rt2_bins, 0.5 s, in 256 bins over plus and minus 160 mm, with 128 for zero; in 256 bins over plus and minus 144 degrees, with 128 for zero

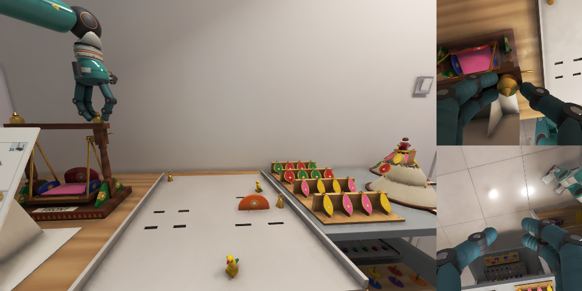R 362 -407 328, 1 1 -100, -65 76 0, 29, tips 0 -24 145, 12 23 146, -12 23 147. L 226 626 288, 0 0 -100, 58 -81 0, 25, tips 0 21 144, 12 -22 146, -12 -21 146. Base. Head 46 11. Camera 173 67 287, 68 70 -20, 72 -70 0

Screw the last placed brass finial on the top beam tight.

0 128 128 128 128 128 128 195 128 128 128 128 128 128 128 128 128 129 129 128 128 128 184 194 128 130 129 128 127 129 128 126 129 128 128 128 128 128
